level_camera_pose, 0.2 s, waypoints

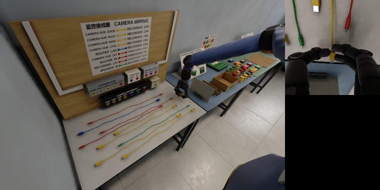R 400 778 861, 10 99 7, -58 0 82, 6, tips 0 -17 159, 15 8 160, -15 16 160. Base. Camera 822, 4 68 74, 100 -6 0
R600695465510599507442500582006t500500500i500500500m500500500 B500500500

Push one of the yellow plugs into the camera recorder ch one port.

R598693465510599508441499581000t500515492i500488494m500488494
